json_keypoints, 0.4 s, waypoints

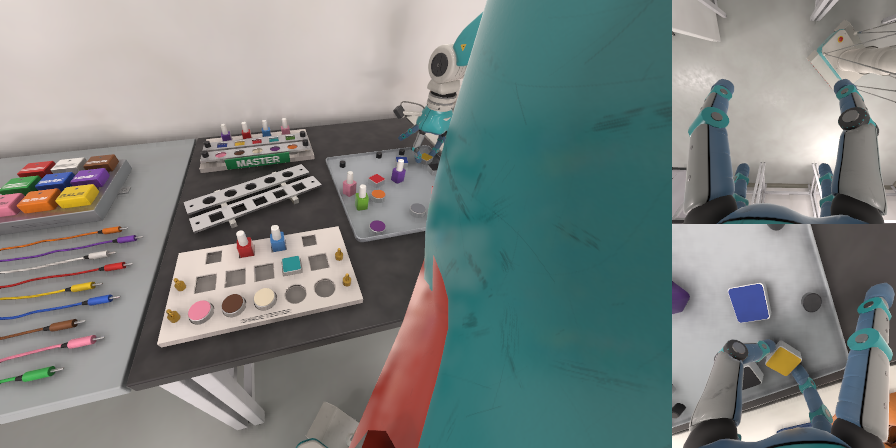R 219 -716 19, 1 1 -100, -46 -89 -1, 30, tips 0 -22 123, 95 0 110, 0 22 123, -96 0 108. L 349 442 527, 0 0 -100, 0 -100 0, 126, tips 0 73 123, 73 0 123, 0 -73 123, -73 0 123. Base. Head -60 45. Camera 117 -70 376, 35 -61 -71, -87 -50 0
{"right": {"points": [217.9, -716.9, 139.3, 230.4, -693.8, 19.5, 207.2, -738.5, 19.0], "thumb": [0.0, -21.7, 123.3], "index": [95.0, 0.0, 109.7], "middle": [0.0, 22.1, 123.2], "ring": [-96.4, 0.0, 108.1]}, "left": {"points": [349.3, 442.0, 646.6, 349.2, 368.9, 526.6, 349.2, 515.0, 526.6], "thumb": [0.0, 72.7, 123.1], "index": [72.8, 0.0, 123.1], "middle": [0.0, -72.8, 123.1], "ring": [-72.8, 0.0, 123.1]}, "base": [0.0, 0.0, 0.000], "head": [-1.047, 0.784]}

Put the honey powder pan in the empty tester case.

{"right": {"points": [217.9, -716.2, 139.2, 225.9, -702.3, 19.3, 211.8, -729.9, 19.1], "thumb": [0.0, -9.7, 117.8], "index": [94.0, 0.0, 110.2], "middle": [0.0, 5.1, 115.4], "ring": [-93.4, 0.0, 110.6]}, "left": {"points": [349.1, 441.9, 646.7, 349.0, 368.9, 526.6, 349.0, 515.0, 526.7]}, "base": [-0.2, -0.1, 0.000]}
